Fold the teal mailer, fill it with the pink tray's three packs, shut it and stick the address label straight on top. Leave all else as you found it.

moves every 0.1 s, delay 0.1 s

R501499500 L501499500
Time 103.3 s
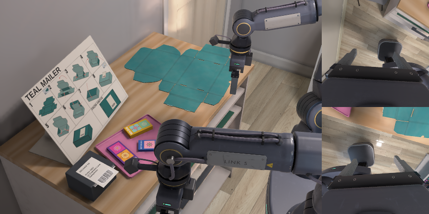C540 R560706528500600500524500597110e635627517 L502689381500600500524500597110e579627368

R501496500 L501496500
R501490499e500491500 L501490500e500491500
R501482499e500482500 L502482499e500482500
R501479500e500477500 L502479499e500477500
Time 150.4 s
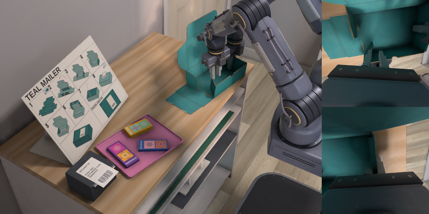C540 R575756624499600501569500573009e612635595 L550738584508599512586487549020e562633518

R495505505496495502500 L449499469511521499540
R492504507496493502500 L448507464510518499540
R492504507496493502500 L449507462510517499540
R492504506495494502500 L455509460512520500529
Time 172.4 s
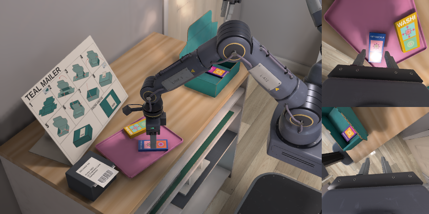C540 R570715664486597480456512589034e632638622 L489750500500600500497500600056e547639487

hold
hold
L501510500
L501519500
L501518500
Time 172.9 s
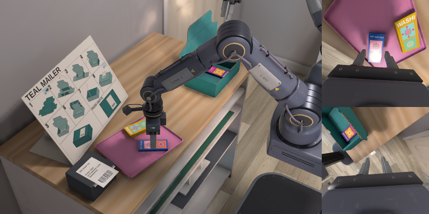C540 R570714664486597480456512589034e632638622 L489751500500600500497500600056e546640487

L501508499
L501502499
hold
hold
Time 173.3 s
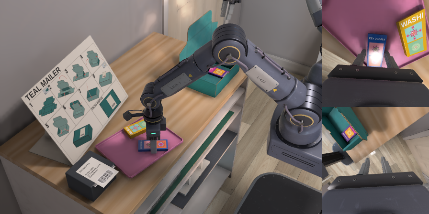C540 R570714664486597480456512589034e632638622 L489756500500600500497500600056e544642488

L501499500500500500497
L501499500500500500496
hold
L501499499500500500497
hold
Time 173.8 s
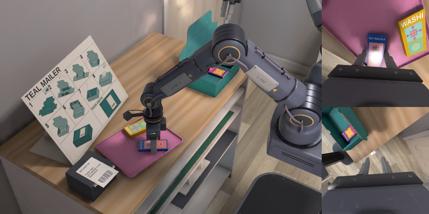C540 R570715664486597480456512589034e632638622 L489756500500600500497500600049e544643488

L501499499500500500497
hold
L500499500500500500497
hold
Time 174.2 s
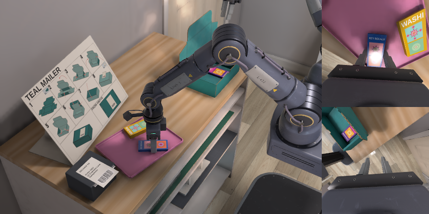C540 R570715664486597480456512589034e632638622 L489756500500600500497500600047e544643488

L501500500
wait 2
L501487500
L502474501
L507459509
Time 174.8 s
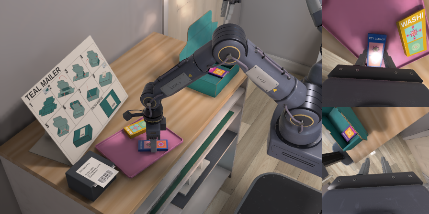C540 R570715664486597480456512589034e632638622 L489755500500600500497500600047e545642488

L514456520500502500500
L522466535500508500500
L528482545500514500500
L530492550500516500500
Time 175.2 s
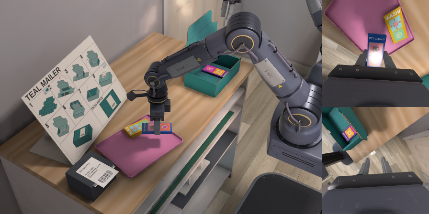C540 R570714664486597480456512589034e632638622 L494739508500600500502500600047e554633489

L531494552500516500500
L531495551500516500500
L532495552500516500500
L532495552500516500500
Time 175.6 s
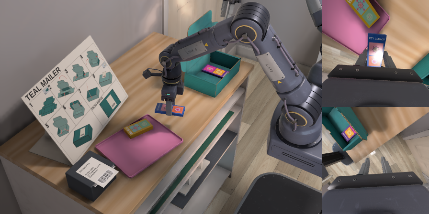C540 R570715664486597480456512589034e632638622 L506736530500600500525500597047e558630495

L531494552500516499500
L531494551501516499500
L531495551501515500500
L531496550500511500500
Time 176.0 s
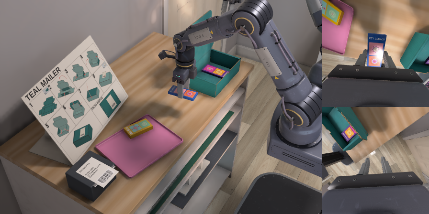C540 R570715664486597479456512589034e632638622 L519734552500600500547500588047e561629504

L532497551500506500500
L532497550
L532498550
L532498550
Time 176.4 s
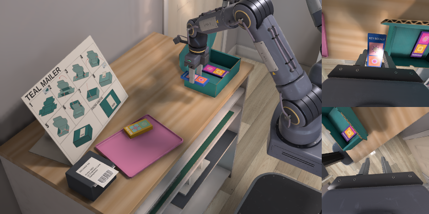C540 R570715664486597479456512589034e632638622 L532733574500600500556500583047e564631516

L531501549
L525516542
L517534532
L508547517
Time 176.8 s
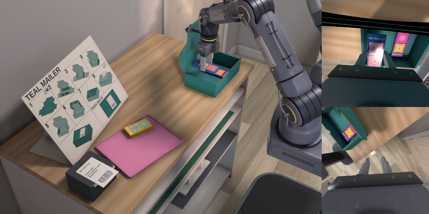C540 R570715664486597479456512589034e632638622 L544735594500600499556500583047e569637531

L502550505
L500539498
L500522497501500500509
L500508498
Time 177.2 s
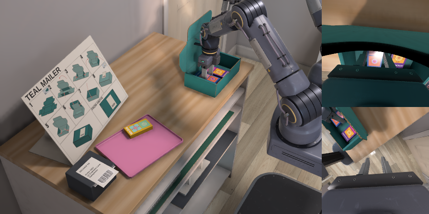C540 R570715664486597479456512589034e632638622 L546754599500600499556500583047e567647541

hold
L500499499
hold
hold
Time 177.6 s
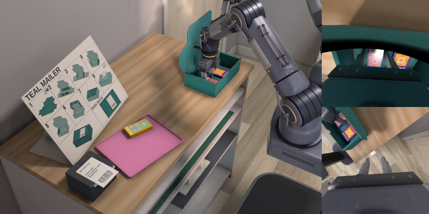C540 R570715664486597479456512589034e632638622 L546756599500600500556500583056e566648541

hold
hold
L500499498
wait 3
L500475499
L500451497500500500540
L498439485500500500540
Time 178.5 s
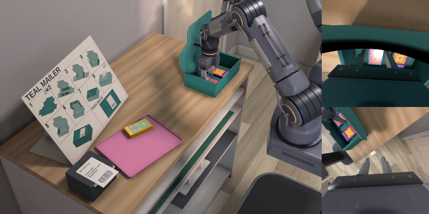C540 R570715664486597479456512589034e632638622 L546750599500600500556500583056e567646540

L494446469500500500540
L482467454500500500540
L470490444500501500540
L461502440500501500530
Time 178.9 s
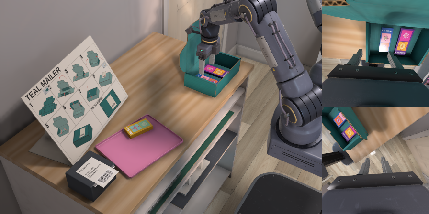C540 R570715664486597479456512589034e632638622 L541732585500600500556500583083e569633525

L457505442500503500500
L452506447499507500500
L449507453499510500500
L447508456500511500500
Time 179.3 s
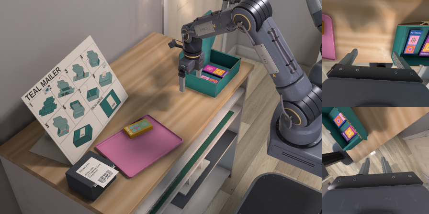C540 R570715664486597479456512589034e632638622 L522734561500600500562500578106e562631510

L446508457500511500500
L444508455500512500500
L446508457500512501500
L446509457500512501500
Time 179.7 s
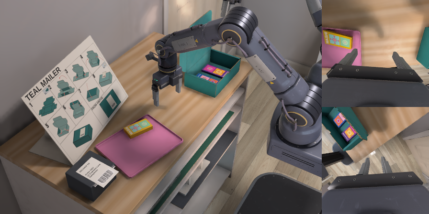C540 R570715664486597479456512589034e632638622 L499738543501600500574499567106e552636501

L448511458500511501500
L452522458500509500500
L463531464500506500500
L480523479
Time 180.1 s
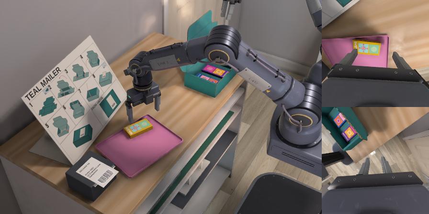C540 R570715664486597480456512589034e632638622 L478745525501600500583499556106e541647495

L494508493
hold
hold
hold
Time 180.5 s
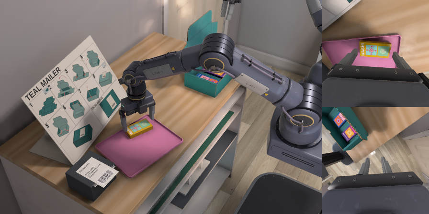C540 R570714664486597480456512589034e632637622 L475750522501600500584499555106e537653493

hold
hold
L502499501
hold
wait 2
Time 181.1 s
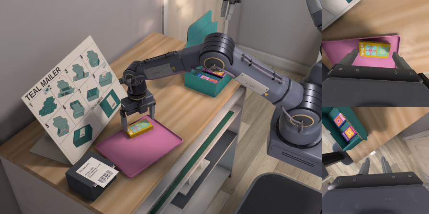C540 R570715664486597480456512589034e632638622 L475750522500600500584500555106e537652493

L500510499
L500519499
L500517499
L501508499
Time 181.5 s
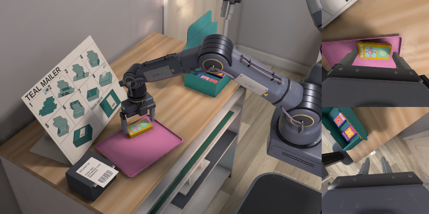C540 R570715664486597480456512589034e632638622 L475754522500600500584499555106e536655494

L501503499
hold
hold
L501499499500500500497
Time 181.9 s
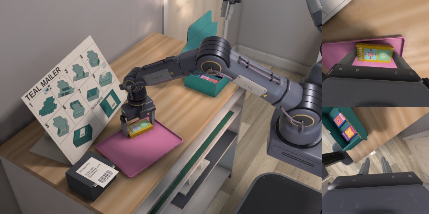C540 R570715664486597480456512589034e632637622 L475756522500600500584500555106e535656494

L501499499500500500496
hold
L501499500
L501499500500500501497
hold
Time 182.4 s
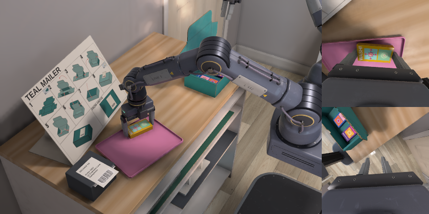C540 R570715664486597480456512589034e632638622 L475756522500600500584500555099e535656494

L501499500500500500497
hold
hold
hold
L501487499
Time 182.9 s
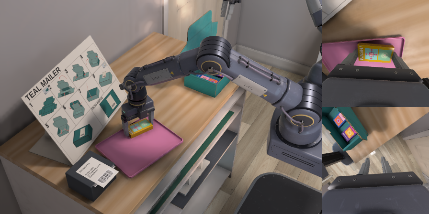C540 R570715664486597480456512589034e632638622 L475756522500600500584500555097e535656494

L502474501
L508460509500499500500
L518455518500498500500
L532465527500494500500
